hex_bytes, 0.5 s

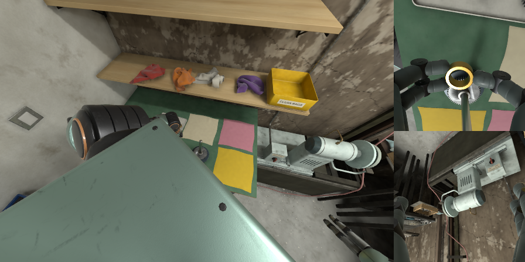R 491 527 -73, 42 82 38, -66 -1 75, 126, tips 0 -75 146, 12 74 147, -12 74 147. L -121 744 384, 0 100 1, 24 -1 97, 24, tips 0 23 129, 12 -19 131, -12 -19 131. Base. Head 49 57. Camera 1689, 0 84 54, 100 0 0

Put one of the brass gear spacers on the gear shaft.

7FE7FF80480080080000080080080080080080080080080050D8AC57A81080968DED5800800800800800800800800800800800800800800
